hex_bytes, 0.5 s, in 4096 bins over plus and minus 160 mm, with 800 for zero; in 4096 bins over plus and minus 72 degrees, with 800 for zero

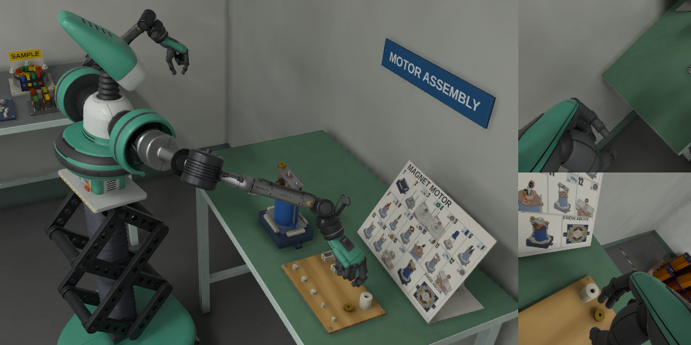R 284 1063 1133, -1 100 2, 77 2 -64, 36, tips 15 21 125, 24 72 125, 6 72 125, -10 40 66, -21 39 59. L -276 822 1970, -1 100 0, -97 -1 -26, 8, tips 15 -31 124, 15 -63 126, 7 -44 74, -10 -40 66, -22 -39 59. Base. Camera 1161, 2 54 84, 100 -3 0

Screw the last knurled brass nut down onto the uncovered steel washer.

7188F0A567FA80474A9F4800800800800800800800800800800800800800800800800800800800800800EC7800800800800800800800800800800800800800800800800800800
